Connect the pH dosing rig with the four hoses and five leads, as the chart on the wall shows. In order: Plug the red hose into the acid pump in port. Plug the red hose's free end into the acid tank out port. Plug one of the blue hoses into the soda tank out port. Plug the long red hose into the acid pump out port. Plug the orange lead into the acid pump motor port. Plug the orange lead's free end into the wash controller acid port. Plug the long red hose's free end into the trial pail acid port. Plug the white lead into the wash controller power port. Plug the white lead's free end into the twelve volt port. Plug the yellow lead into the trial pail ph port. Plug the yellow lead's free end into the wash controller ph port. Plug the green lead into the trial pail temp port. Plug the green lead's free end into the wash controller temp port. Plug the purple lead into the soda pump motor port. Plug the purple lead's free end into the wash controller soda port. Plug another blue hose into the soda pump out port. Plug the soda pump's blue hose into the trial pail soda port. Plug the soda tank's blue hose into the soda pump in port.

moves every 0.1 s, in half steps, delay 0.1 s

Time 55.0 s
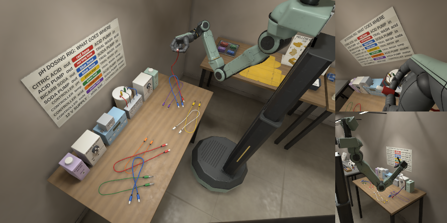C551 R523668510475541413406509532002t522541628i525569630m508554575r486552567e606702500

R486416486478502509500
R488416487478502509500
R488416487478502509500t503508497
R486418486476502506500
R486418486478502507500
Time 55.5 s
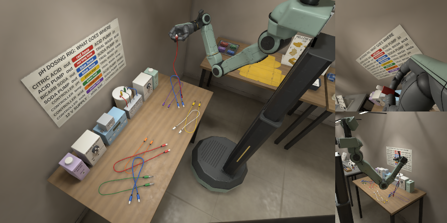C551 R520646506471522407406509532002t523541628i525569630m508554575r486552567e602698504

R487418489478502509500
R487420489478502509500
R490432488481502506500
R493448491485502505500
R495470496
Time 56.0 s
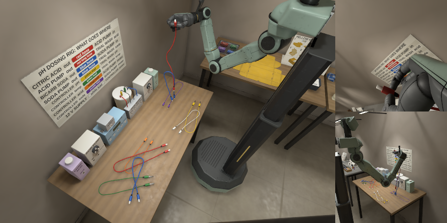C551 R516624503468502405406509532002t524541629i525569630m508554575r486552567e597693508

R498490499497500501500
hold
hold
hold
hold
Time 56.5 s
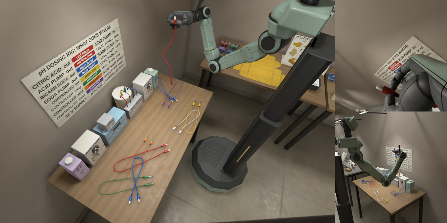C551 R516622503468500405406509532002t524541629i525569630m508554575r486552567e596693508

hold
hold
hold
hold
hold
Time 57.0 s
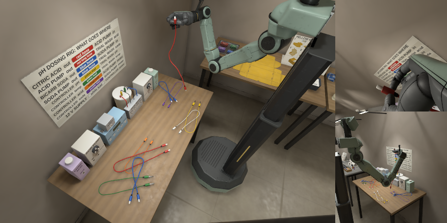C551 R516622503468500405406509532002t524540629i525569630m508554575r486552567e596693508

hold
hold
hold
hold
hold
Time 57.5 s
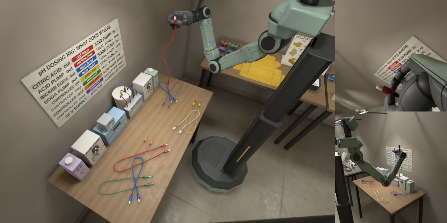C551 R516622503468500405406509532002t524540629i525569630m508554575r486552567e596693508

hold
hold
hold
hold
hold
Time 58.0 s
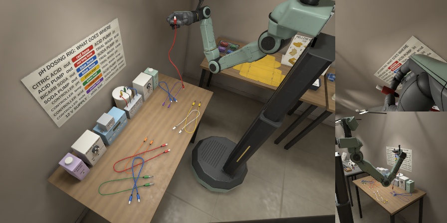C551 R516622503468500405406509532002t524540629i525569630m508554575r486552567e596693508

hold
hold
hold
hold
hold
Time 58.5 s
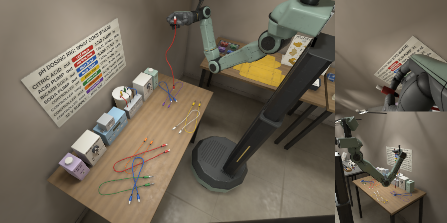C551 R516622503468500405406509532002t524540629i525569630m508554575r486552567e596693508

hold
hold
hold
hold
hold
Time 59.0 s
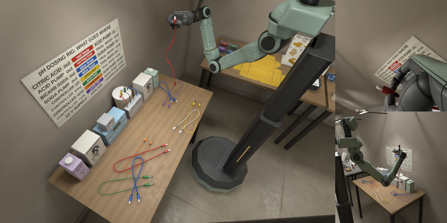C551 R516622503468500405406509532002t524540629i525569630m508554575r486552567e596693508

hold
hold
hold
hold
hold
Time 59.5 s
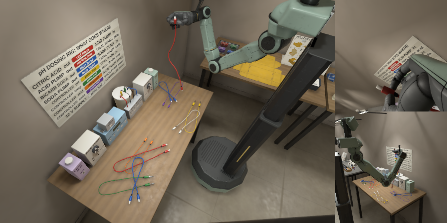C551 R516622503468500405406509532002t524540629i525569630m508554575r486552567e596693508

hold
hold
hold
hold
hold
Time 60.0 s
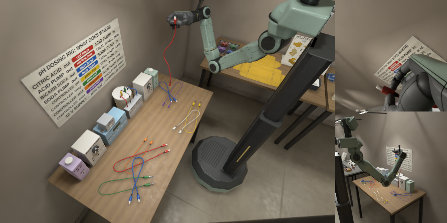C551 R516622503468500405406509532002t524540629i525569630m508554575r486552567e596693508

hold
hold
hold
hold
hold
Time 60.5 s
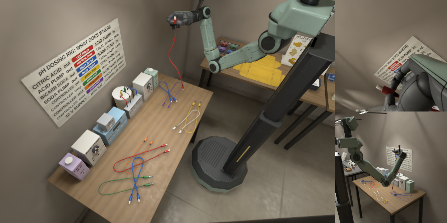C551 R516622503468500405406509532002t524540629i525569630m508554575r486552567e596693508

hold
hold
hold
hold
hold
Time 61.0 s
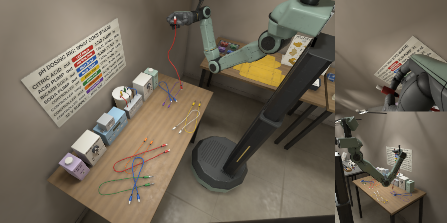C551 R516622503468500405406509532002t524540629i525569630m508554575r486552567e596693508

hold
hold
hold
hold
hold
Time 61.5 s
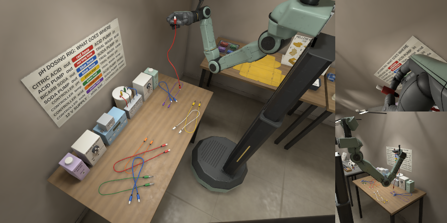C551 R516622503468500405406509532002t524540629i525569630m508554575r486552567e596693508

hold
hold
hold
hold
hold
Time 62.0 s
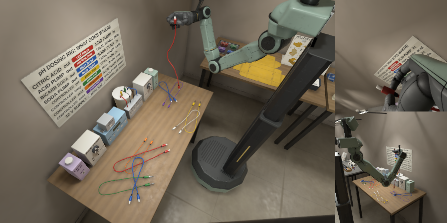C551 R516622503468500405406509532002t524540629i525569630m508554575r486552567e596693508

hold
hold
hold
hold
hold
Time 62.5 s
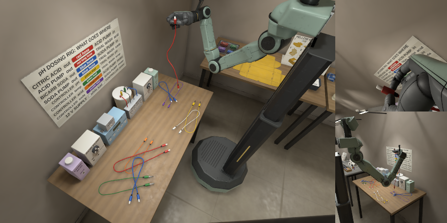C551 R516622503468500405406509532002t524540629i525569630m508554575r486552567e596693508

hold
hold
hold
hold
hold
